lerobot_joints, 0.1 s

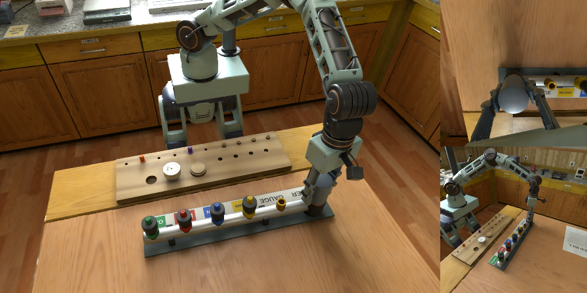R joints -46 54 -49 75 41 69 -20, 597 189 82, 0 0 -100, 25 -97 0, 52. Torso joints 353. Base. Camera 976 -139 694, -69 15 -71, 23 97 -2
{"j1.pos": -45.6, "j2.pos": 53.8, "j3.pos": -49.0, "j4.pos": 74.9, "j5.pos": 40.7, "j6.pos": 69.2, "j7.pos": -20.3, "grip.pos": 37, "t1.pos": 353.4, "forward.pos": 0.0, "left.pos": 0.0, "turn_left.pos": 0.0}

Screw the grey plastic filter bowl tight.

{"j1.pos": -46.0, "j2.pos": 54.1, "j3.pos": -49.8, "j4.pos": 74.9, "j5.pos": 41.4, "j6.pos": 69.5, "j7.pos": -15.6, "grip.pos": 31, "t1.pos": 353.2, "forward.pos": 0.0, "left.pos": 0.0, "turn_left.pos": 0.0}
